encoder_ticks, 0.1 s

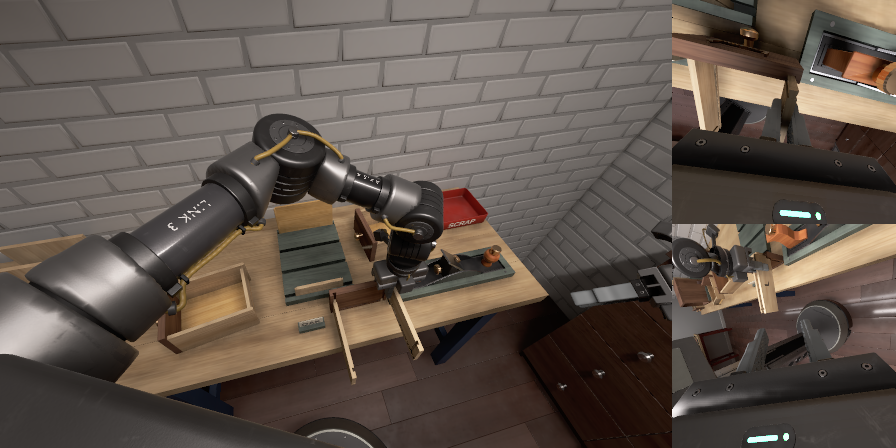R joints 87 78 -85 113 -62 35 111, 420 -348 1158, 0 71 -71, 39 -65 -65, 45. L joints 89 -11 -114 80 -67 3 28, 470 -51 974, 0 1 -100, 44 -90 0, 9. Torso joints 884. Base. Camera 127 17 1578, 66 14 -74, 21 -98 0
3033,2932,1082,3329,1338,2451,3315,45,3060,1925,755,2960,1285,2078,2363,9,884,0,0,2048

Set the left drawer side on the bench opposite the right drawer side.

3033,2933,1083,3329,1338,2451,3315,45,3025,1918,732,2929,1305,2060,2343,0,884,0,0,2048
